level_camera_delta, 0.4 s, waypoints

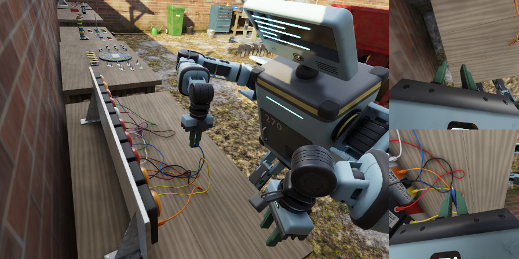R 45 508 636, -2 99 -11, 90 7 43, 12. L 216 459 262, -9 100 -1, -5 0 100, 32. Base. Camera 686, 5 57 82, 100 -9 0

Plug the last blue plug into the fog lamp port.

R449499514500444526489 L500500500 B500500500
